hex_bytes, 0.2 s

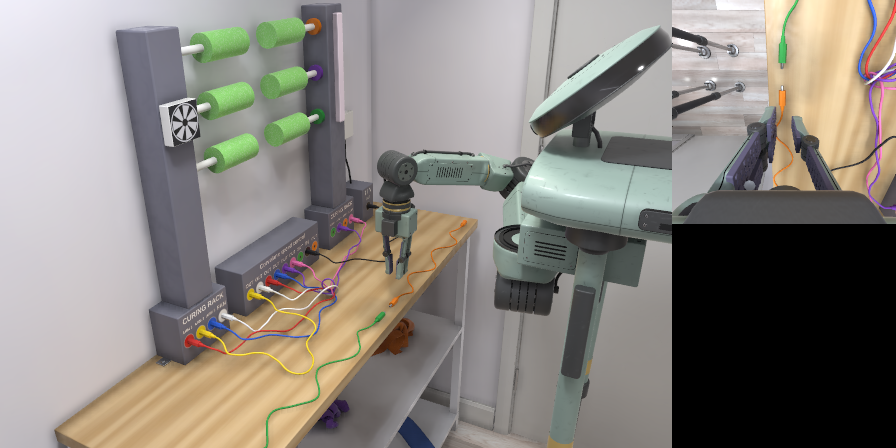R 120 661 1247, -1 100 -1, -87 0 49, 19. Base. Camera 753, -1 40 92, 100 3 0

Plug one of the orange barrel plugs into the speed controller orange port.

8037EA935800800800D68800800800
